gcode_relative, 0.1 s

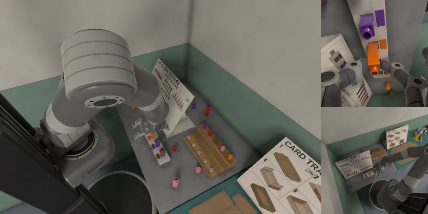R 380 -50 101, 15 34 -93, -85 53 5, 18, tips 0 -22 175, 30 95 176, 0 19 178, -30 94 176. Base. Camera 47 -483 831, 47 51 -72, 71 -70 -3

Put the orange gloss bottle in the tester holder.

G91 G1 X0.0 Y0.0 Z0.0 A0.0 B0.0 C0.0 S2.9
